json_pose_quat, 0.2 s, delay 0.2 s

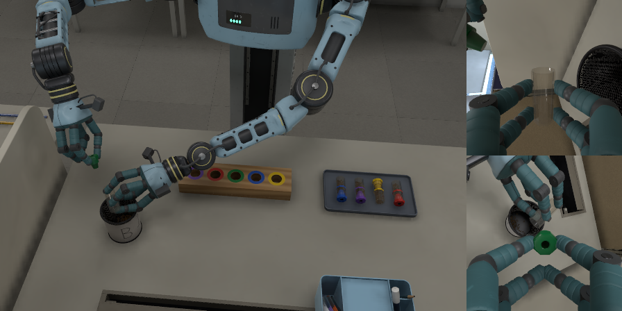R 569 -308 229, 46 33 -83, 89 -14 44, 18, tips 19 -16 130, 19 18 131, -19 5 126, -19 -5 126. L 620 -234 155, 57 -79 -23, -15 17 -97, 17, tips 19 15 130, 19 -18 132, -19 -17 132, -19 16 131. Base. Camera 1200 158 1052, -64 -13 -75, -20 98 0
{"right": {"position": [0.569, -0.308, 0.229], "rotation": [0.039, 0.695, 0.655, 0.293], "gripper": 0.018, "thumb": [0.019, -0.016, 0.130], "index": [0.019, 0.018, 0.131], "middle": [-0.019, 0.005, 0.126], "ring": [-0.019, -0.005, 0.126]}, "left": {"position": [0.620, -0.234, 0.155], "rotation": [0.185, -0.250, 0.742, -0.593], "gripper": 0.017, "thumb": [0.019, 0.015, 0.130], "index": [0.019, -0.018, 0.132], "middle": [-0.019, -0.017, 0.132], "ring": [-0.019, 0.016, 0.131]}, "base": [0.000, 0.000, 0.000]}

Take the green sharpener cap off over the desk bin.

{"right": {"position": [0.589, -0.288, 0.208], "rotation": [0.039, 0.695, 0.655, 0.294], "gripper": 0.003, "thumb": [0.019, 0.017, 0.110], "index": [0.019, -0.031, 0.089], "middle": [-0.019, -0.029, 0.096], "ring": [-0.019, 0.029, 0.096]}, "left": {"rotation": [-0.073, -0.532, 0.573, -0.619], "gripper": 0.002, "thumb": [0.019, -0.020, 0.107], "index": [0.019, 0.033, 0.089], "middle": [-0.019, 0.033, 0.089], "ring": [-0.019, -0.032, 0.090]}}
